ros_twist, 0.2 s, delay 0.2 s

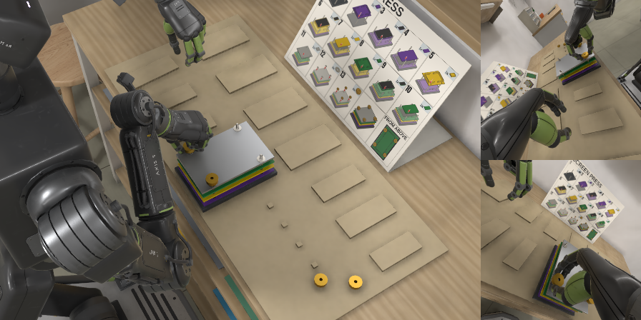R 330 51 95, 0 1 -100, 100 -8 0, 18, tips 16 30 124, 24 64 125, 6 62 125, -10 43 56, -22 42 51. L 438 267 129, 0 0 -100, -25 97 -1, 30, tips 15 -25 125, 24 -69 126, 6 -70 126, -10 -40 66, -21 -39 60. Base. Camera 3 -709 1191, 30 50 -81, 85 -52 0

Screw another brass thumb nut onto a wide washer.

right_twist: {linear: {x: 0.000, y: 0.000, z: 0.000}, angular: {x: 0.00, y: 0.00, z: 0.00}}
right_gripper: {position: 0.040}
right_thumb: {thumb_x: -0.002, thumb_y: -0.043, thumb_z: 0.001}
right_index: {index_x: -0.002, index_y: 0.035, index_z: 0.000}
right_middle: {middle_x: 0.002, middle_y: 0.038, middle_z: 0.001}
right_ring: {ring_x: 0.001, ring_y: -0.009, ring_z: 0.016}
right_little: {little_x: -0.002, little_y: -0.005, little_z: 0.013}
left_twist: {linear: {x: 0.000, y: 0.000, z: 0.000}, angular: {x: 0.00, y: 0.00, z: 0.00}}
left_gripper: {position: 0.029}
left_thumb: {thumb_x: 0.000, thumb_y: 0.000, thumb_z: 0.000}
left_index: {index_x: 0.000, index_y: 0.000, index_z: 0.000}
left_middle: {middle_x: 0.000, middle_y: 0.000, middle_z: 0.000}
left_ring: {ring_x: 0.000, ring_y: 0.000, ring_z: 0.000}
left_little: {little_x: 0.000, little_y: 0.000, little_z: 0.000}
cmd_vel: {linear: {x: 0.000, y: 0.000}, angular: {z: 0.00}}
